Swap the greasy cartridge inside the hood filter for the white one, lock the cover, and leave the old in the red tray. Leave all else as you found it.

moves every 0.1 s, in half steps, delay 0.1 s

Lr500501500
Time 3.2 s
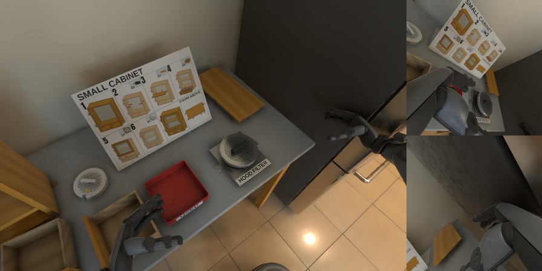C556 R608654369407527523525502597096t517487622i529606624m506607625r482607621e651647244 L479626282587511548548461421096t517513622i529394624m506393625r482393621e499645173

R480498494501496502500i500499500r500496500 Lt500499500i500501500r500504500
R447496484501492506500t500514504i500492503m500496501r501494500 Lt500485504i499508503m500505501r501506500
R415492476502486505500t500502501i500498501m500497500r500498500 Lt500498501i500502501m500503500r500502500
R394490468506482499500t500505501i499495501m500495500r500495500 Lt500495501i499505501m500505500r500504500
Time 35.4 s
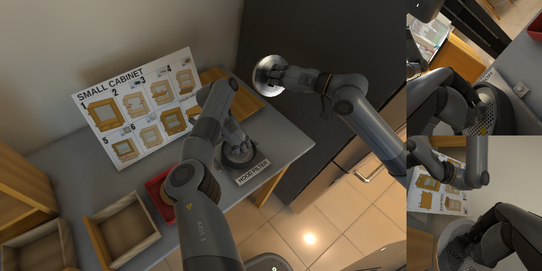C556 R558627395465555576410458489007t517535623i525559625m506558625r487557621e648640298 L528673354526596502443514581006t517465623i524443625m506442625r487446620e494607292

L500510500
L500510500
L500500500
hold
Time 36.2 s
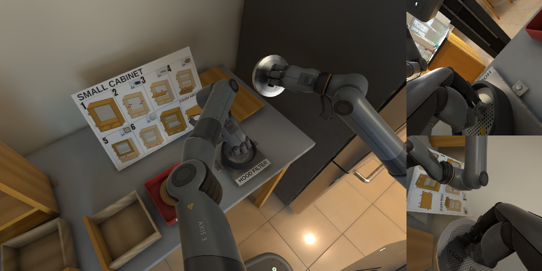C556 R558627394465555576410458489007t517535623i525559625m506558625r487557621e648640298 L528674354526597502443513581006t517465623i524443625m506442625r487446621e494607292

L499498498t505477491i498519492m500509495
Lt502491497i499507497m500504498r500501500
L500498500t500501500i500499500m500499500r500499500
L500496500t500501500i500499500m500499500r500498500
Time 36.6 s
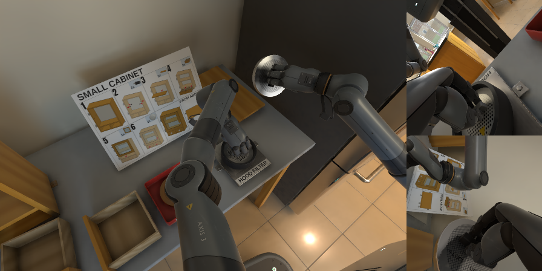C556 R558627395465555576410458489007t517535623i525559625m506558625r487557621e648640298 L528674354526596502443514581007t517466623i524443625m506442625r487446621e494607292

L500494500t500501500i500498500m500498500r500497500
R499500498499498498500 L499490498i500500499m500500499r500499500
R493506490495492493500 L499474498t500502500i500497500m500497500r500497500
R486512478490486487500 L499456498t500503500i500496500m500497500r500495500
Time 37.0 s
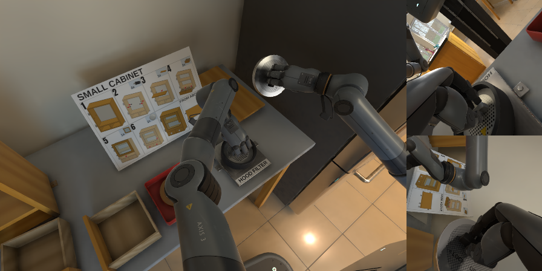C556 R557627394465557574409460488007t517535623i525559625m506558625r487557621e649639299 L528671354526596502443514581011t517468624i525441624m506440624r487443621e492606291

R478518466485478480500 L492434497505500502500t500508500i501491500m500492500r499489500
R472526456480470474500 L480420494511498506500t500501500i500497500m500498500r500495500e429480477
R465532445475462467500t506544474m500482490r500493497 L453426483521496513500t500505500i501494500m500494500r499492500e399466459
R461534441472458462500 L432442471532494519500t500501500i500498500m500498500r500497500e383466438
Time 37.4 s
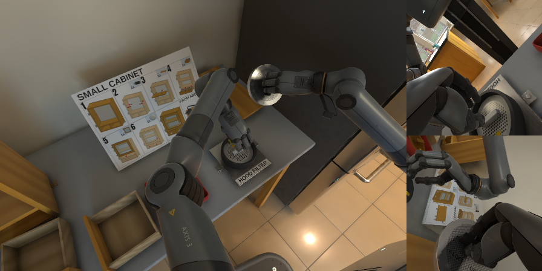C556 R552633386463571560407472476007t517535623i525559625m506558625r487557621e651631308 L525657353523597509442506581021t517473624i525434625m506435625r486435621e477602286

R457538436469456459500 L419454464539494524500t500507500i501493500m500493500r499492500e385470417
R453540433469454459500 L415460461543494527500t500501500i500499500m500499500r500499500
R453542433469452459500 L413460462543494527500t500506500i501495500m500494500r500494500
R454542435469452459500 L413462462543494527500t500501500i500499500m500499500r500499500
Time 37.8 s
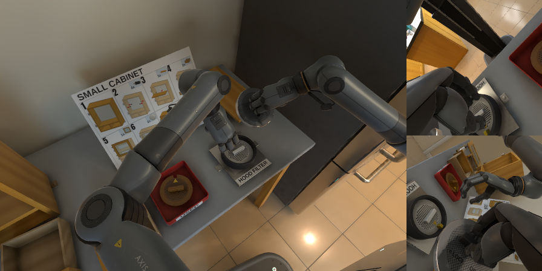C556 R542643369475593526417493445007t517535623i525559625m506558625r487557621e641623323 L503646346501591542440467573030t517477624i526430625m506430625r485430621e454596267

R456540439470456461500 L413464462544494526500t500507500i501493500m500493500r499493500
R460540443473462464500 L414464464544492526500t500501500i500499500m500499500r500499500
R470546456480472474500 L422468467539494524500t500506500i501494500m500494500r499494500
R481552471488482483500 L432472471534494522500t500501500i500499500m500499500r500499500
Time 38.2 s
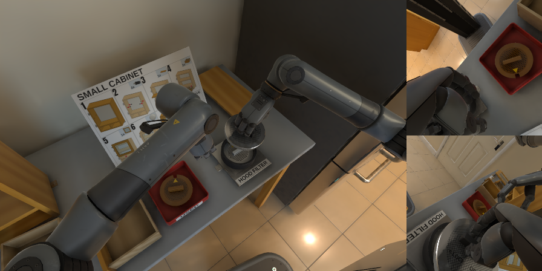C556 R534652357494600503433499426007t517535623i525559625m506558625r487557621e623619330 L486639340484573566446438556039t517481624i526426625m506425625r485425621e443589243

R492546486495490493500 L452478480525496517500t500507500i501494500m500494500r499494500
R498532496 L470486487516498512500
R501518502500500500500 L484494494
R501506502
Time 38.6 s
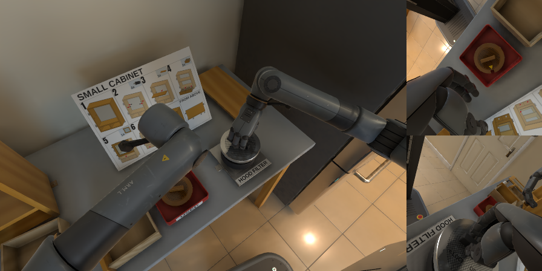C556 R533661354499600499438499422007t517535623i525559625m506558625r487557621e620620330 L476635336474559577452423543050t516487624i527420625m506420625r484420621e441586233

L498500501500500500500
hold
L502500499
R500502500
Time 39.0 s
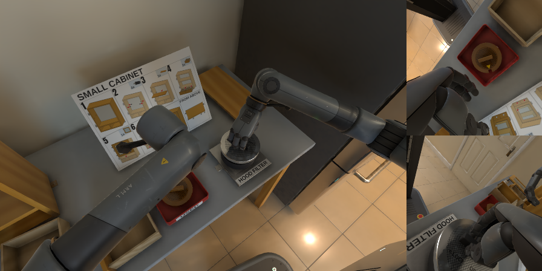C556 R533661354499600499438499422007t517535623i525559625m506558625r487557621e620620330 L476634336474559577452423543052t516488624i527420625m506419625r484419621e441585233

R500508500499500503500
R500510500497500503500
R502510499497500503500
R502510499
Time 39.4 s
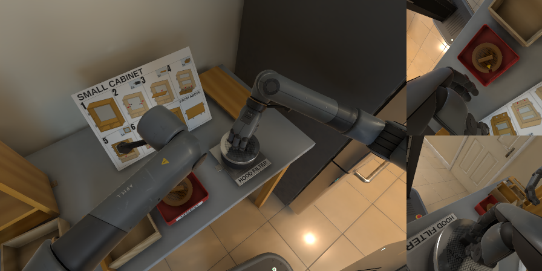C556 R533663354497600498438497422007t517535623i525559625m506558625r487557621e620621329 L476634336474559577452423543052t516488624i527420625m506419625r484419621e441586233

R500510500499500503500
R500508500
R500508500
R500510500
